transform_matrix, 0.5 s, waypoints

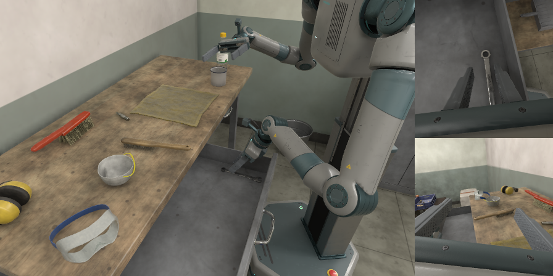R 427 -263 1155, 59 80 -9, 77 -59 -24, 128. L 384 2 796, 44 -24 -87, -48 -88 0, 42. Camera 580 838 1532, -8 -81 -58, -100 9 1
right matrix: 0.248 0.770 0.588 0.427 -0.076 -0.590 0.804 -0.263 0.966 -0.244 -0.088 1.155; gripper: 0.128
left matrix: 0.758 -0.484 0.436 0.384 -0.420 -0.875 -0.241 0.002 0.499 0.000 -0.867 0.796; gripper: 0.042

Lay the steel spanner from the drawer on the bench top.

right matrix: 0.247 0.770 0.588 0.427 -0.075 -0.590 0.804 -0.264 0.966 -0.242 -0.087 1.155
left matrix: 0.763 -0.476 0.438 0.379 -0.414 -0.879 -0.236 -0.006 0.497 -0.001 -0.868 0.765
